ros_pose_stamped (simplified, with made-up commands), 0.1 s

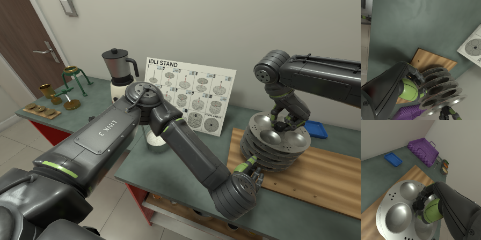R 551 -166 184, 0 0 -100, 10 -100 0, 22, tips 15 28 124, 24 65 125, 6 64 125, -10 43 56, -22 42 51. L 423 -98 114, 91 -42 -4, 4 -1 100, 13, tips 15 -33 124, 21 -61 125, 4 -61 125, -13 -61 121, -28 -63 110. Base. Camera 103 28 542, 68 25 -69, 34 -94 0
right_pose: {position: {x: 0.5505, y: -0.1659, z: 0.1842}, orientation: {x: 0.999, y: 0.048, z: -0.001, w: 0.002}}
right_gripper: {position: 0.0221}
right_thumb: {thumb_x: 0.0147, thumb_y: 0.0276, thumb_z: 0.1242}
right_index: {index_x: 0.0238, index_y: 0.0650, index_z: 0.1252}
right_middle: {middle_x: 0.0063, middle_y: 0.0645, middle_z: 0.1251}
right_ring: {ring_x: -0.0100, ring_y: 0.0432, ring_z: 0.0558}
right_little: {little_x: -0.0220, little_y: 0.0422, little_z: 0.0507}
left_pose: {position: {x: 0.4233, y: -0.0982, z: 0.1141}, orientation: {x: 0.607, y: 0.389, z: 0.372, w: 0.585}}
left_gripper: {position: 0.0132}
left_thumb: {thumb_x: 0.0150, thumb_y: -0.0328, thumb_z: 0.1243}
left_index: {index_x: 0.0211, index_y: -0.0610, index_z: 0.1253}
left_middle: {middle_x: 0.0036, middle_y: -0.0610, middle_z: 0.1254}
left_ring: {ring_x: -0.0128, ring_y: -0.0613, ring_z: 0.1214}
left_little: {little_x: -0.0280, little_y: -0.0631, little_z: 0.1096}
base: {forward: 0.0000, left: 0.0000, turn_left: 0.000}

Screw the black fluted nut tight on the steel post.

right_pose: {position: {x: 0.5504, y: -0.1661, z: 0.1837}, orientation: {x: 0.999, y: 0.042, z: -0.001, w: 0.000}}
right_gripper: {position: 0.0261}
right_thumb: {thumb_x: 0.0146, thumb_y: 0.0245, thumb_z: 0.1243}
right_index: {index_x: 0.0238, index_y: 0.0675, index_z: 0.1252}
right_middle: {middle_x: 0.0063, middle_y: 0.0670, middle_z: 0.1251}
right_ring: {ring_x: -0.0103, ring_y: 0.0426, ring_z: 0.0562}
right_little: {little_x: -0.0216, little_y: 0.0422, little_z: 0.0506}
left_pose: {position: {x: 0.4228, y: -0.0988, z: 0.1147}, orientation: {x: 0.607, y: 0.388, z: 0.373, w: 0.585}}
left_gripper: {position: 0.0130}
left_thumb: {thumb_x: 0.0149, thumb_y: -0.0330, thumb_z: 0.1243}
left_index: {index_x: 0.0211, index_y: -0.0611, index_z: 0.1253}
left_ring: {ring_x: -0.0128, ring_y: -0.0614, ring_z: 0.1214}
left_little: {little_x: -0.0279, little_y: -0.0632, little_z: 0.1095}
base: {forward: 0.0001, left: 0.0001, turn_left: 0.000}
